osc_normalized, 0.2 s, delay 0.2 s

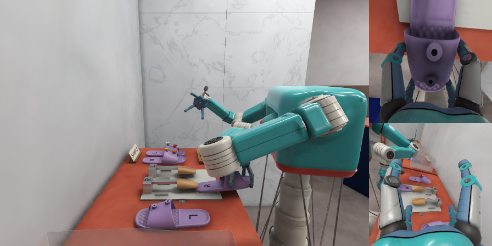R 484 -143 326, 0 100 -10, 92 -4 -40, 126, tips 0 -73 123, 72 0 123, 0 72 123, -72 0 123. L 256 116 52, 4 3 -100, 90 -43 2, 110, tips 0 65 125, 60 0 126, 0 -58 126, -57 0 126. Base. Camera 279 907 468, 25 -94 -22, -97 -26 0

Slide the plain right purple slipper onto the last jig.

[0.000, 0.000, 0.000, 0.000, 0.000, 0.000, -1.00, 0.000, 0.000, 0.000, 0.000, 0.000, 0.000, 0.000, 0.000, 0.000, 0.000, 0.000, 0.000, 0.178, 0.046, -0.024, 0.010, -0.019, 0.005, -0.50, 0.000, 0.000, 0.000, 0.000, 0.000, 0.000, 0.000, 0.000, 0.000, 0.000, 0.000, 0.000, 0.000, 0.000, 0.000]
